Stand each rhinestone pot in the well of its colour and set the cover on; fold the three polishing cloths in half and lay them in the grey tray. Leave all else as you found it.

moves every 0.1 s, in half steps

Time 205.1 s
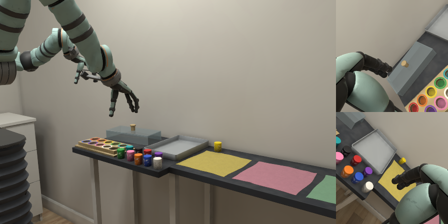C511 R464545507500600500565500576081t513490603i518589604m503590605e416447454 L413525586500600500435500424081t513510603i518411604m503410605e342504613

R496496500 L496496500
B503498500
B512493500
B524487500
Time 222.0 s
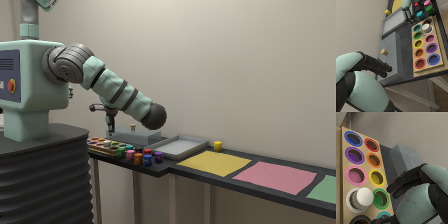C511 R438582588500600499487501599045t513510605i518568606m504568605e489551511 L366548639500600500400500509081t513510603i518411604m503410605e297554619

R562494465500496500500
R562498465500496500500
R560502465
R555512470500498500500
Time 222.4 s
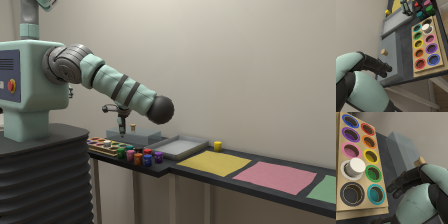C511 R450583581500600500484500599045t513510605i518568606m504568605e495543497 L366548638500600500400500509081t513510603i518411604m503410605e297554619

R547526474500498500500
R529540482500498500500
R512548491
R502544497
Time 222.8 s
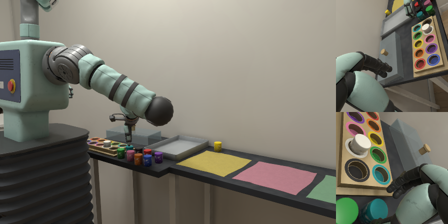C511 R458592578500600500483500599045t513510605i518568606m504568605e494542489 L366548638500600500400500509081t513510603i518411604m503410605e297554619

R498536499
R498526499
R499518497
hold
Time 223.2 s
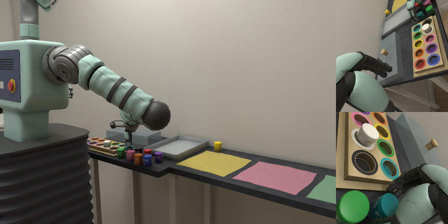C511 R458598578500600499483500599045t513510605i518568606m504568605e492546488 L366548638500600500400500509081t513510603i518411604m503410605e297554619

R499500497
hold
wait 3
R497498501
hold
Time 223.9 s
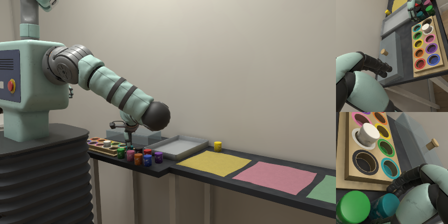C511 R457598578500600500483500599045t513510605i518568606m504568605e492546488 L366548638500600500400500509081t513510603i518411604m503410605e297554619

hold
R501496498
hold
Rt500503500i500497500m500497500
Rt500505500i500495500m500495500
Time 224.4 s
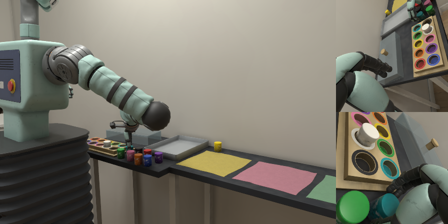C511 R457598578500600500483500599043t513511605i518566606m504567605e492546489 L366548638500600500400500509081t513510603i518411604m503410605e297554619

Rt500505500i500495500m500495500
Rt500505500i500494500m500495500
Rt500505500i500494500m500495500
Rt500505500i500494500m500495500
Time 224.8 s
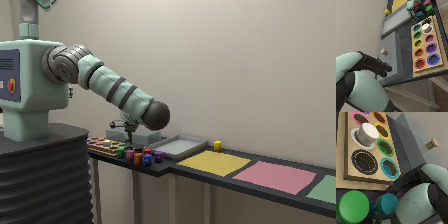C511 R457598578500600500483500599032t513516605i518560606m504561605e492546489 L366548638500600500400500509081t513510603i518411604m503410605e297554619

Rt500505500i500494500m500495500
Rt499500500i500499500m500498500
Rt500506499i500496499
Rt500512497i499493498m500498499
Rt501516496i499490497m500496498
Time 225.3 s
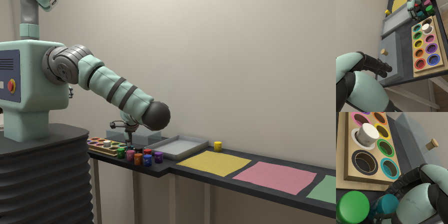C511 R457598578500600500483500599027t513518605i518557606m504559606e492546489 L366548638500600500400500509081t513510603i518411604m503410605e297554619

hold
Ri500489497m500494498
hold
hold
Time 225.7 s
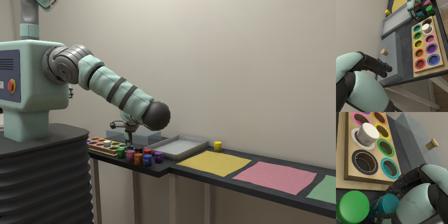C511 R457598578500600500483500599026t513519605i518557605m503558605e492546489 L366548638500600500400500509081t513510603i518411604m503410605e297554619

R498490499
R499480497
R499470497
R498460499
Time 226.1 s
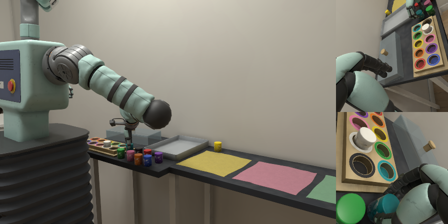C511 R457595578500600500483500599026t513519605i519556605m503558605e493544489 L366548638500600500400500509081t513510603i518411604m503410605e297554619

R498450499
R500444500
R497438505
R489440515500502500500
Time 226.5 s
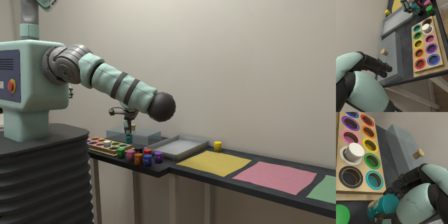C511 R457585578500600500483500599026t513519605i519556605m503558605e497538491 L366548638500600500400500509081t513510603i518411604m503410605e297554619

R479456532500504500500
R470476547500504500500
R465492556500504500500
R466506554501504498500
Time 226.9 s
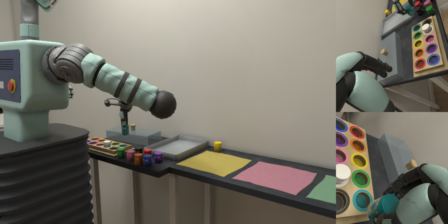C511 R452577587500600499486500599026t513519605i519556605m503558605e496540505 L366548638500600500400500509081t513510603i518411604m503410605e297554619

R475524539503504499500
R485538521t502515497
R494540506
R498536499
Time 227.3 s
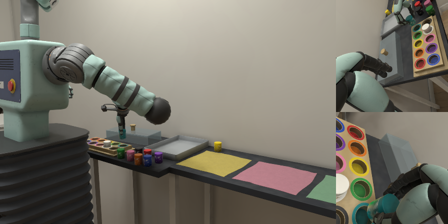C511 R447585595500600500488500599026t513519605i519556605m503558605e492546510 L366548639500600500400500509081t513510603i518411604m503410605e297554619

R499528497
R499518497
R499508497
hold
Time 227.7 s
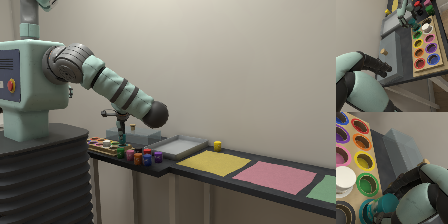C511 R447590595500600500488500599026t513519605i519556605m503558605e490549509 L366548638500600500400500509081t513510603i518411604m503410605e297554619

hold
hold
R501500498500502500500
R503504499
R503506499
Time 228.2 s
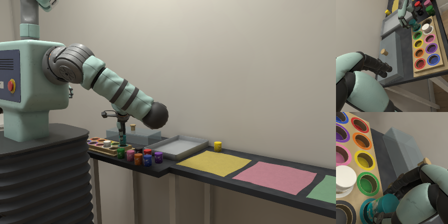C511 R448591595500600500489500599026t513519605i519556605m503558605e490549509 L366548638500600500400500509081t513510603i518411604m503410605e297554619

R501508498
R499508497
R499508497
R499508497
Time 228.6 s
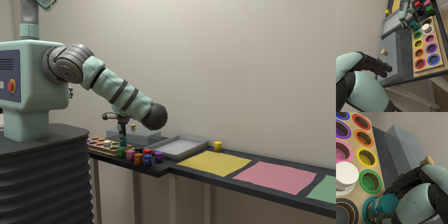C511 R448593595500600500489500599026t513519605i519556605m503558605e489550508 L366548638500600500400500509081t513510603i518411604m503410605e297554619

R499508497
R499510497
R499510497
hold
